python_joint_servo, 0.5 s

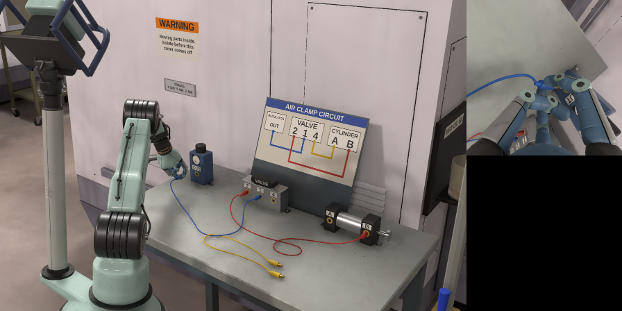R joints -38 43 74 -29 39 53, 569 385 69, 42 3 -91, 91 7 42, 19, tips 0 28 101, 12 1 141, -12 1 141. Torso joints 278. Base. Camera -734 -939 958, 72 57 -40, 62 -78 -1
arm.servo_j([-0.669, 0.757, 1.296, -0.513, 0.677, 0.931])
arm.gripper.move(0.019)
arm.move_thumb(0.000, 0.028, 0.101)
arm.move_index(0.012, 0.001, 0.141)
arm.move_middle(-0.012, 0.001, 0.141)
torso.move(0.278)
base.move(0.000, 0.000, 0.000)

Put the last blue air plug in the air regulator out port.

arm.servo_j([-0.646, 0.905, 1.060, -0.488, 0.759, 0.928])
arm.gripper.move(0.004)
arm.move_index(-0.006, -0.001, 0.131)
arm.move_middle(0.008, -0.001, 0.130)
